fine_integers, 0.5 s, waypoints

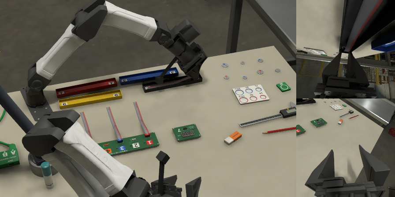R 297 -328 118, 85 32 -42, 50 -76 43, 75. L 611 143 20, 65 -12 -75, 19 98 1, 20. Camera -168 -1044 1149, 33 67 -66, 89 -45 -1
29666,-32837,11842,23635,10695,16467,7500,61128,14307,1982,2388,24112,-720,1973

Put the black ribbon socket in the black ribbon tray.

29666,-32843,11841,23636,10691,16466,7500,61411,14222,4952,2387,24112,-720,1973
